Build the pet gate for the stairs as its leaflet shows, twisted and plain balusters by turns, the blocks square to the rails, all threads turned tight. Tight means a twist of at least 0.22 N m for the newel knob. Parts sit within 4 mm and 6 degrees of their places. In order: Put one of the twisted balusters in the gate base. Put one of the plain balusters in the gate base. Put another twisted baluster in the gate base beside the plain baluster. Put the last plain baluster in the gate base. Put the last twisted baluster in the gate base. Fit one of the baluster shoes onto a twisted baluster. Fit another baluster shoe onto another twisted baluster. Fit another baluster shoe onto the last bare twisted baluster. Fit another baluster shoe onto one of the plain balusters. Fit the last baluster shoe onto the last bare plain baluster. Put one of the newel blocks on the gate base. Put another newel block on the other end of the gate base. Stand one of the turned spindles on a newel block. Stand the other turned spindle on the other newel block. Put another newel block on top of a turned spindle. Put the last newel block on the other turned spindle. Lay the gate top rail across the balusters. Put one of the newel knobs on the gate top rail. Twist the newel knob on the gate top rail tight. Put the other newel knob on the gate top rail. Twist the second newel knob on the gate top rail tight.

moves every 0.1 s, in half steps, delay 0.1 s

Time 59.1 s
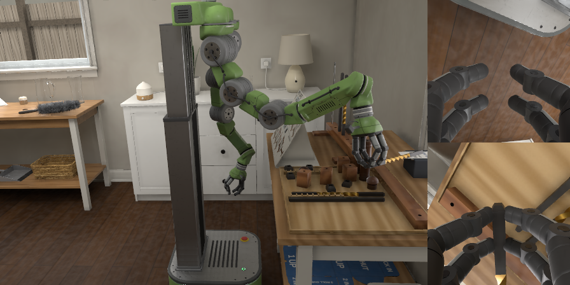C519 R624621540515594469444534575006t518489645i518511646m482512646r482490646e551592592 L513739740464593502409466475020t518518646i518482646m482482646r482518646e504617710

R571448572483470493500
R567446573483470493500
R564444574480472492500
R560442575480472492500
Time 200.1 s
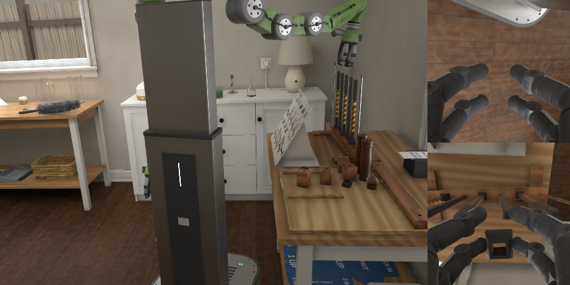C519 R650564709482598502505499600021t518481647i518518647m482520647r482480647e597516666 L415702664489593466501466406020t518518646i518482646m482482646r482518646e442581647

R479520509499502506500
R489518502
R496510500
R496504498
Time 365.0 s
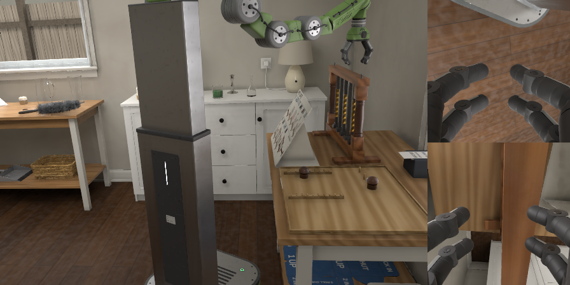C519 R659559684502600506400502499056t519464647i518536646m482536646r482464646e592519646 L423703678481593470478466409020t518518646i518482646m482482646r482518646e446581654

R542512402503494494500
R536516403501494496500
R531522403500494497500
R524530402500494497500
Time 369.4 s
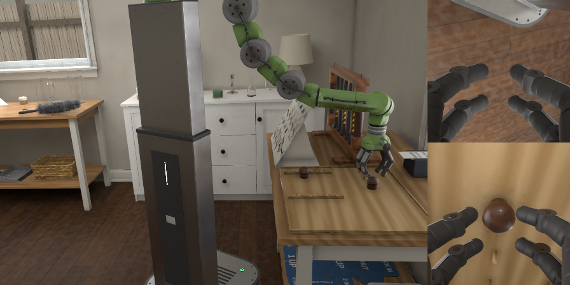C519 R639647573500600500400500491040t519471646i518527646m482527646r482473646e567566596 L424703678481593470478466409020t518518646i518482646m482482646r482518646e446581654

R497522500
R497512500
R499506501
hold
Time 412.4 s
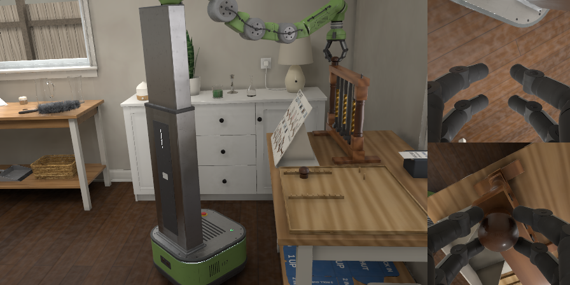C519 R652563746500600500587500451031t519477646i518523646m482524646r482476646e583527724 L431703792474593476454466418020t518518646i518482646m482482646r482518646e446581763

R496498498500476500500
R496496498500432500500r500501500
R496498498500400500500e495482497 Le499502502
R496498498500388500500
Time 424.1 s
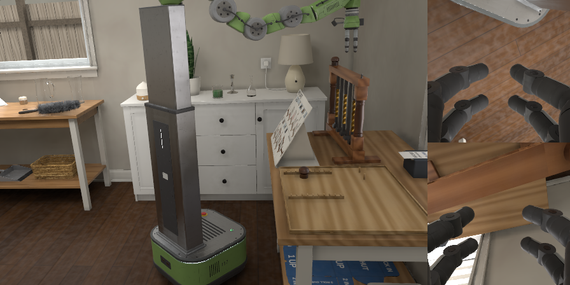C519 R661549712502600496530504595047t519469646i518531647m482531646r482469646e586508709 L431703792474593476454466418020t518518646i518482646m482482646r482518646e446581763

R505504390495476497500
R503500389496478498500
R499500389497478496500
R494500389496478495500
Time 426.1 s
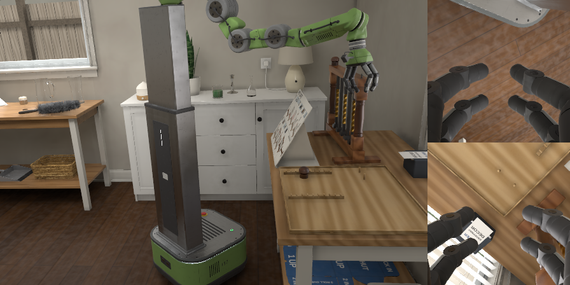C519 R635578610510598483440519578047t519469646i518531647m482531646r482469646e566527663 L431702792474593476454466418020t518518646i518482646m482482646r482518646e446581763

R433582468499474511500e466540492
R435582473502474510500e468538492
R431586480503474511500e467540494
R430584487503474511500e465540498
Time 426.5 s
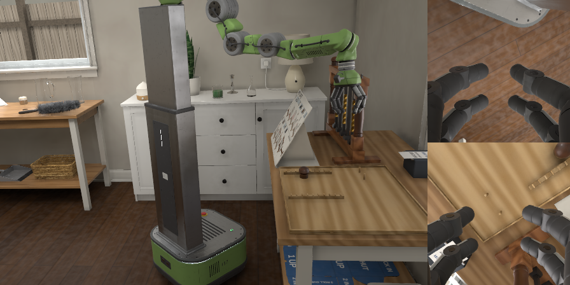C519 R621597603505599485424513564047t519469646i518531647m482531646r482469646e559535661 L430703792474593476454466418020t518518646i518482646m482482646r482518646e446581763

R429584490504474509500e464538500
R428582496505474507500e463536501
R427582503507476508500
R426582504508476506500
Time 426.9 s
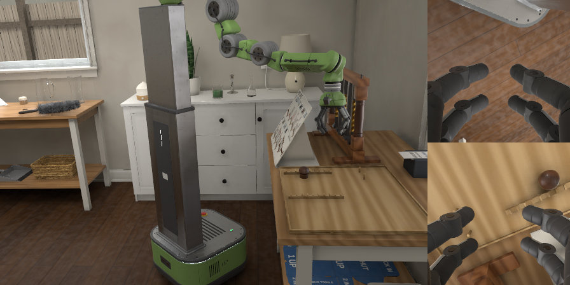C519 R606615601501599490413506549047t519469646i518531647m482531646r482469646e551543661 L430702792474593476454466418020t518518646i518482646m482482646r482518646e446581763

R424580508509476505500
R424576512510478503500
R433568513509480500500
R443556511507484499500
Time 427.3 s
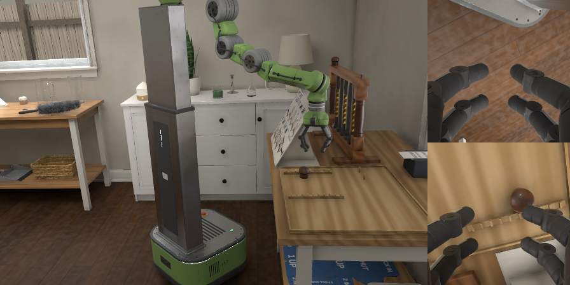C519 R590632603499600497406500533047t519469646i518531647m482531646r482469646e543551662 L430703792474593476454466418020t518518646i518482646m482482646r482518646e446581764

R459538510505488498500
R477520506
R490508502500498500500
hold
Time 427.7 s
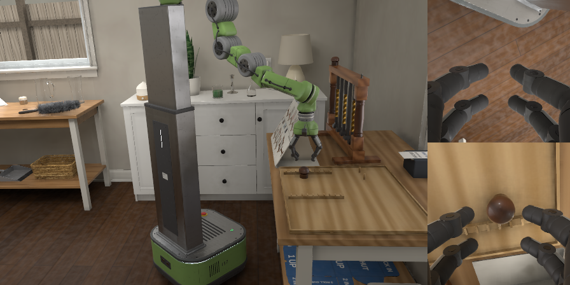C519 R583640605500600500404500526047t519469646i518531647m482531646r482469646e538555663 L430703792474593476454466418020t518518646i518482646m482482646r482518646e446581764

R499498502
hold
hold
R497504501
R496512503
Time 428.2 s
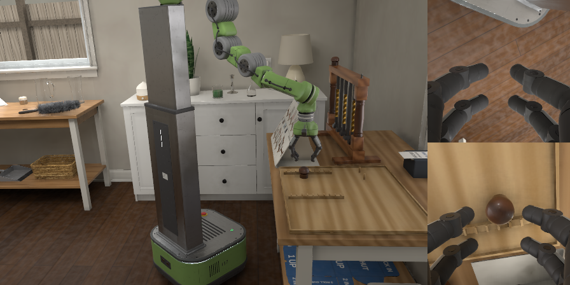C519 R583640605500600500404500526047t519469646i518531647m482531646r482469646e538555663 L430703792474593476454466418020t518518646i518482646m482482646r482518646e446581764

R498526504
R498534504501500498500
R498538504
R499538502
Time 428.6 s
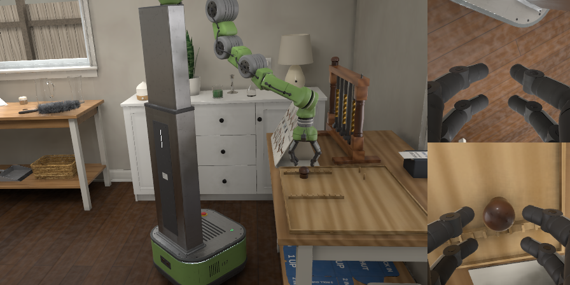C519 R583646605500600500403500526047t519469646i518531647m482531646r482469646e538556662 L430703792474593476454466418020t518518646i518482646m482482646r482518646e446581763

R499530502
R497520501
R497512501
R499506502
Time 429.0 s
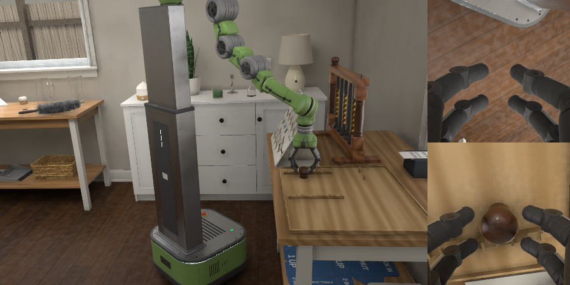C519 R583652605500600500403500526047t519469646i518531647m482531646r482469646e540557661 L430703792474593476454466418020t518518646i518482646m482482646r482518646e446581764

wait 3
R497498501
Rt500503500i500496500m500497500r500504500
Rt500509500i500491500m500491500r500509500
Rt500511500i500489500m500489500r500511500
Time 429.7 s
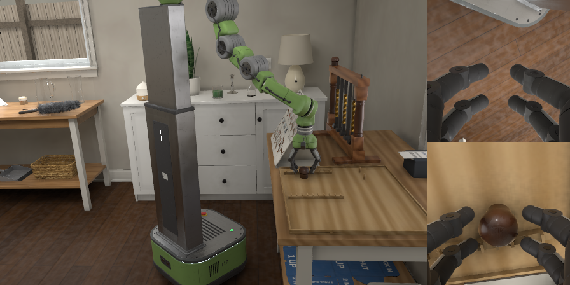C519 R583653605500600500403500526045t519469646i518531647m482531646r482470646e540557660 L430703792474593476454466418020t518518646i518482646m482482646r482518646e446581764

Rt500505499i500492498m500492499r500508498
Rt499500500i500499500m500500501r500501500
Rt500502500i500498500m500498500r500502500
Rt500512497i500484495m500484495r500516495
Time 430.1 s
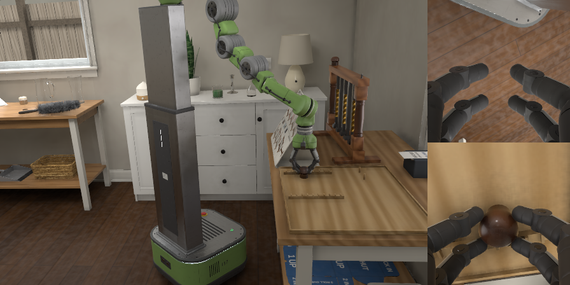C519 R583653605500600500403500526028t519478646i518521646m482521646r482479646e540557660 L430703792474593476454466418020t518518646i518482646m482482646r482518646e446581764

Rt500523490i500468485m500468484r500532485
Rt500527486i500461478m500462478r500538478
Rt500521490i500469484m500470485r500531484
R499496502t499517493i500474488m500475489r500526488
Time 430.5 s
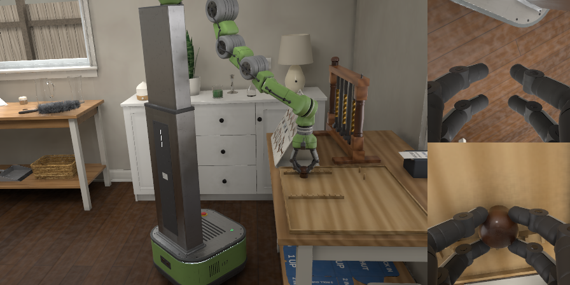C519 R583653605500600500403500526018t519483645i518517645m482517644r482483645e540557660 L430703792474593476454466418020t518518646i518482646m482482646r482518646e446581764

R499490502t499515494i500477490m500479491r500523490
R499482502500498500500t499513495i500479491m500481492r500521491
R499470502t499512495i500481492m500482493r500520492
R504454502500496500500t499511496i500482493m500484494r500518493
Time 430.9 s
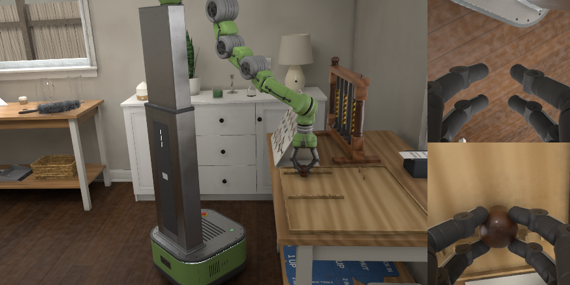C519 R583651605500600500403500526019t519482645i518517645m482517645r482483645e539557661 L430703792474593476454466418020t518518646i518482646m482482646r482518646e446581764

R509438505499490502500i500483493
R519426507498484504500t499510496m500485494r500517493
R532418512498476504500i500485494m500486495r500516494e514466507 Le500502500
R544412516498468504500t499509496m500487495r500515494
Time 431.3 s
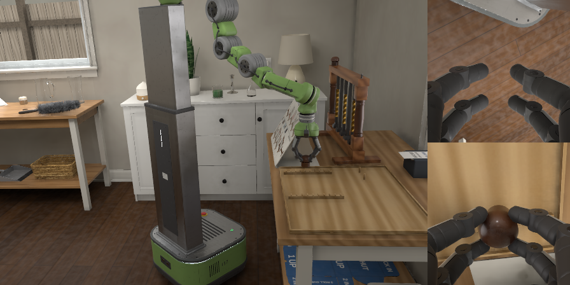C519 R585639606500600499402500519019t519482645i518517645m482517645r482482645e538555664 L430703792474593476454466418020t518518646i518482646m482482646r482518646e446581764

R551410519501464503500
R555410520501466503500
R556410518500466500500t500510496m500485494r500517493
R559408517500466500500t500512496i500482493m500484494r500519493
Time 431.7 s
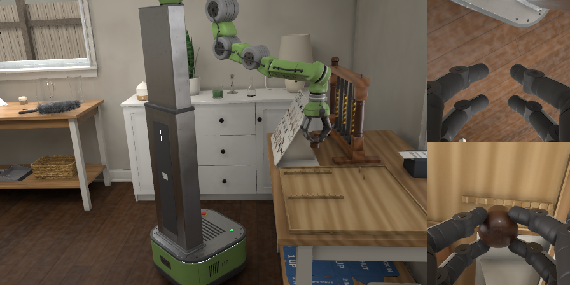C519 R595620609498600498400498495020t519482645i518517645m482517645r482482645e543546665 L430703792474593476454466418020t518518646i518482646m482482646r482518646e446581763

R559410517501466498500
R560410515499466497500e534462495
R560412515497468496500t499510496i500484493m500485494r500517493
R561412518498468495500t499509497i500485495m500487495r500515494
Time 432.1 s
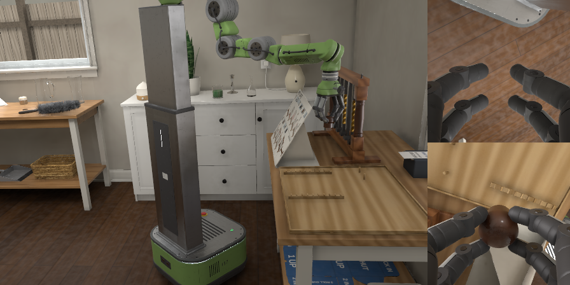C519 R608601613500600497405499470019t519482645i518518645m482517645r482483645e550538665 L431703792474593476454466418020t518518646i518482646m482482646r482518646e446581763

R560412520498466495500t499508497i501487495m501488496r501514495e535462498
R556412522497466496500t499507497m501489496r501513495e537462499
R558412528497466496500i501488496m501490497r501512496e536458500
R556412531498466495500t499507498i501489496e538458501
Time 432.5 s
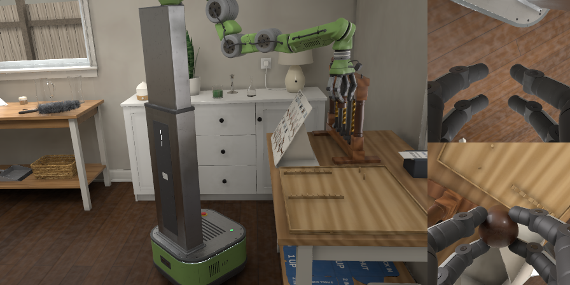C519 R622583616504600495415501447020t519482645i518518645m482517645r482482645e557529665 L431703792474593476454466418020t518518646i518482646m482482646r482518646e446581763

R554414535498466495500t500508497i501488495m501489496r501513495e536456505
R554416539497466496500i501487495e539456507
R552422547498466499500m501489496r501513495e540454509
R553428554500464500500e543456513
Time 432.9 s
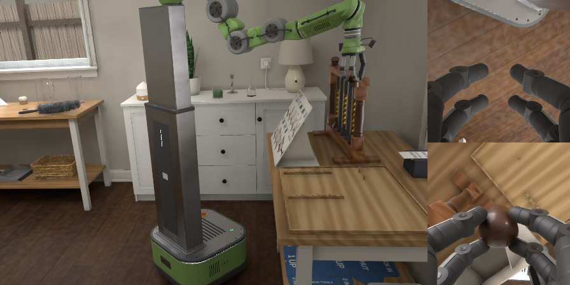C519 R634565624508600495431502428020t519482645i518518645m482517645r482482646e565520666 L431703792474593476454466418020t518518646i518482646m482482646r482518646e446581763

R549438561501464503500e544454516
R543454565503466508500e544458518
R532474559503472511500e541466517
R523494548504478509500
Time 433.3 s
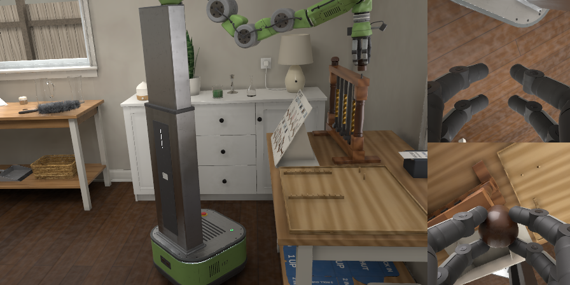C519 R645553636506600497452500412020t519482645i518518645m482517645r482482646e574510669 L431703792474593476454466418020t518518646i518482646m482482646r482518646e446581763

R511512531503486506500
R503520515504492505500
R497518505
R497510501
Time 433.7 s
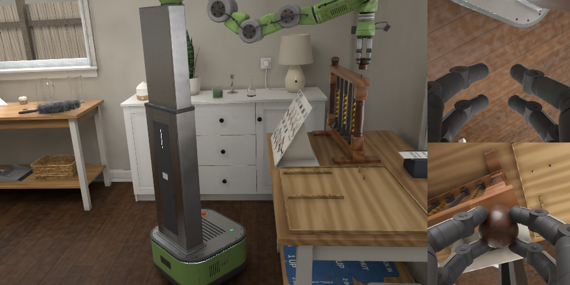C519 R649554644499600500463500407020t519482645i518518645m482517645r482482646e579507672 L431703792474593476454466418020t518518646i518482646m482482646r482518646e446581763

Ri501487496m501489496r501514495
hold
hold
hold
Rt499507498i501488495m501489496r501513495
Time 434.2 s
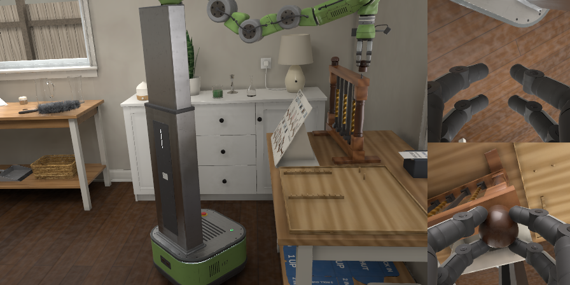C519 R649556644500600501463501407020t519482645i518518646m482517645r482482646e579508672 L431703792474593476454466418020t518518646i518482646m482482646r482518646e446581763

Ri501488496m501490497r501513495
Ri501488496m501490497r501513495
Rt499506498i501489496m501491497r501512496
R493498501498500499500i501490496m501491497r501511496
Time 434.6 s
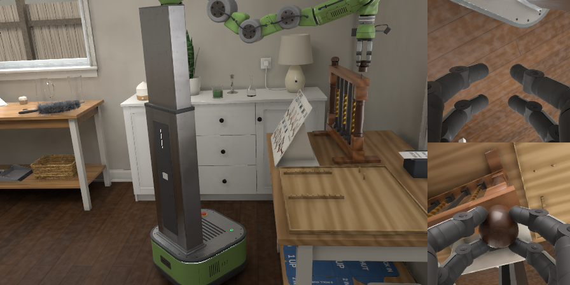C519 R649556644500600501463501407020t519482646i518518646m482518646r482482646e579508672 L431703792474593476454466418020t518518646i518482646m482482646r482518646e446581763

R491498500t499505498i501491496m501492497r501510496
R493502501i501491497m501493497r501509496
R494504499i501491497m501492497r501510496
R496508500t499506498i501489497m501490497r501512496
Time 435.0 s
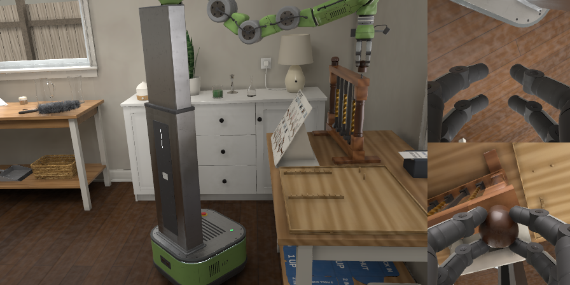C519 R648556644500600500463500407021t518482646i518518645m482518645r482482645e578509672 L431703792474593476454466418020t518518646i518482646m482482646r482518646e446581763

R496508500t499509497i501486495m501487496r501515495
R496510500i501485494m501486495r501515494
R496508500i501485494m501487495r501515494
R496508500t500507497i501487495m501489496r501513495
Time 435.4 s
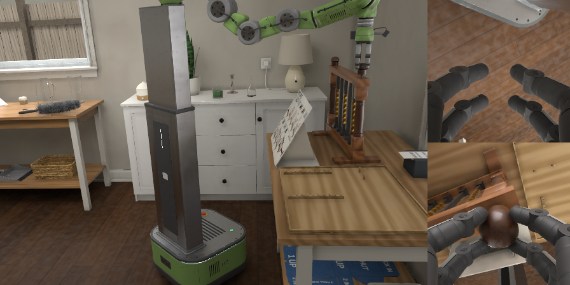C519 R648559644500600500463500407020t518482646i518518645m482518645r482483645e578511672 L431703792474593476454466418020t518518646i518482646m482482646r482518646e446581763

R496508500i501488496m501490497r501512496
R496510500i501489496m501490497r501512496
R497508501i501488496m501490497r501512496
R497506501t499508497i501487495m501488495r501514494
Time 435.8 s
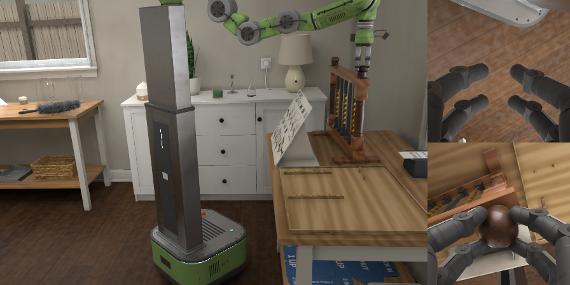C519 R648561644500600500463500407020t519482645i518518645m482517646r482482645e578513672 L431703792474593476454466418020t518518646i518482646m482482646r482518646e446581763

Ri501486495m501487495r501515494
Rt499509497i501485494m501487495r501515494
Ri501484494m501486495r501516494
Rt499510497i501484494m501486495r501516494
Ri501484494m501486495r501516494
R496502500500526500500t499518492i501472487m501474488r501528486
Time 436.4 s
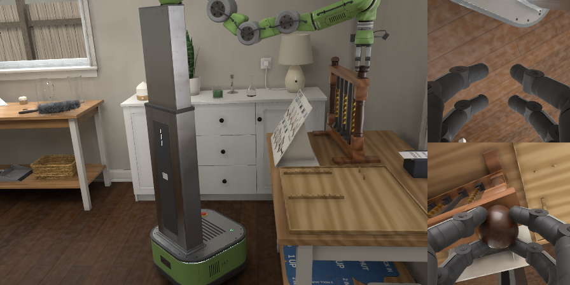C519 R648561644500600500463500407020t519482645i518518645m482517645r482483645e578513672 L431703792474593476454466418020t518518646i518482646m482482646r482518646e446581763

R496502500500570500500t499526486i501463478m501464479r501537477
R496500500499600502500i501463478m501464479r501538477
R496500500499608502500i501463478m501464479r501538477
R496500500500610500500i501463478m501464479r501537477
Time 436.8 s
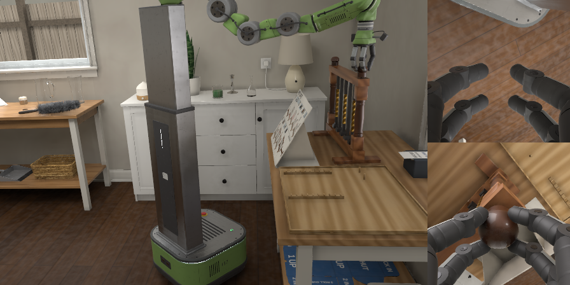C519 R648561644500600500421500438018t519483645i518517645m482516645r482484644e579515672 L431703792474593476454466418020t518518646i518482646m482482646r482518646e446581763

R496500500500610500500i501463478m501464479r501537478
R496500500500610500500
R496498500500608500500i501463478m501464479r501537477
R496498500500608500500i501463478m501464479r501537478
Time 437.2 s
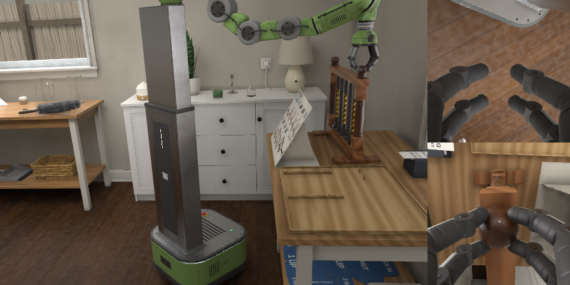C519 R648562644500600500401500514017t519483645i518517645m482516645r482484645e580519671 L431703792474593476454466418020t518518646i518482646m482482646r482518646e446581763

R496500500500608500500i501463478m501464479r501537478
R496500500498608499500i501463478m501464479r501537478
R494500499499608502500i501463478m501464479r501537478
R494498499500610500500i501463478m501464479r501537478
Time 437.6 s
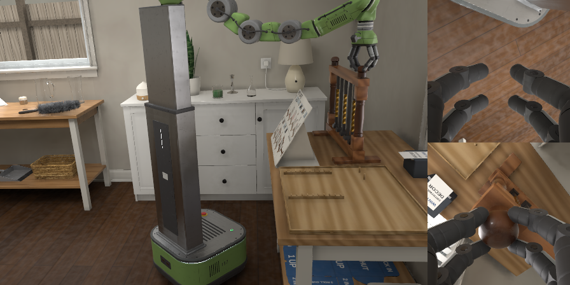C519 R649562644500600500440500580017t519483645i518517645m482516645r482483645e580523671 L431703792474593476454466418020t518518646i518482646m482482646r482518646e446581763

R494498499500610500500i501463478m501464479r501537478
R494500499500608500500i501463478m501464479r501537478
R496500500500608500500i501463478m501464479r501537478
R495500502500608500500i501463478m501464479r501537478
